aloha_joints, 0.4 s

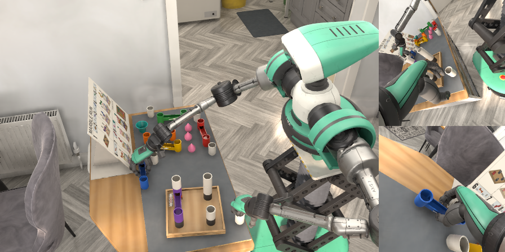R joints 64 25 -61 63 35 -55 40, 684 -161 760, 0 1 -100, 100 -1 0, 20, tips 15 28 124, 23 63 125, 6 63 125, -10 40 62, -21 39 57. L joints 66 89 -76 129 107 -49 -53, 344 219 849, 0 0 -100, -17 98 0, 46, tips 15 -16 124, 24 -77 125, 6 -78 125, -10 -41 66, -22 -39 59. Torso joints 225. Base. Camera 647 967 1942, -12 -76 -64, -98 19 -4
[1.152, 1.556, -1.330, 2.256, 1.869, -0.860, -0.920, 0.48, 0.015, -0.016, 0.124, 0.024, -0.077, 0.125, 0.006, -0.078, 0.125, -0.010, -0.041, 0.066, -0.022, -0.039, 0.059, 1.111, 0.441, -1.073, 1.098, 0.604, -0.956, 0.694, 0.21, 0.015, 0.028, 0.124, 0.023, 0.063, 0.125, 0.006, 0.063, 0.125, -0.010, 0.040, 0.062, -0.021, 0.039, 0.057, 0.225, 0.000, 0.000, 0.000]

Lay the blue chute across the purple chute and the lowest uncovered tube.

[1.152, 1.557, -1.330, 2.257, 1.869, -0.859, -0.920, 0.48, 0.015, -0.016, 0.124, 0.024, -0.077, 0.125, 0.006, -0.077, 0.125, -0.010, -0.041, 0.066, -0.021, -0.039, 0.059, 1.119, 0.452, -1.066, 1.126, 0.610, -0.982, 0.694, 0.05, 0.018, 0.053, 0.115, 0.022, 0.049, 0.121, 0.005, 0.052, 0.120, -0.010, 0.040, 0.059, -0.020, 0.041, 0.054, 0.225, 0.000, 0.000, 0.000]
